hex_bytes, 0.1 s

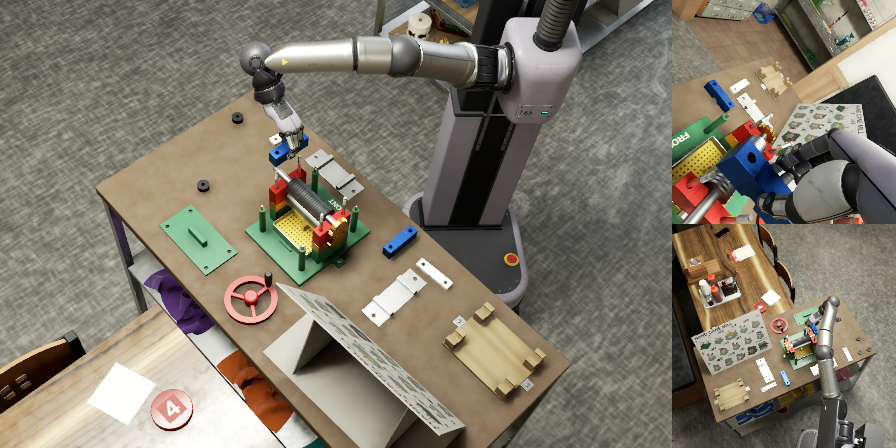R -21 1376 1099, -4 100 -5, 68 -1 -73, 19, tips 12 27 106, 19 58 108, 3 58 109, -11 69 102. Base. Camera 1646, 5 84 54, 100 -6 0

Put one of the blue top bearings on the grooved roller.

8057FD85B7ED80D806F36800800800800800800800800800800800800800800800
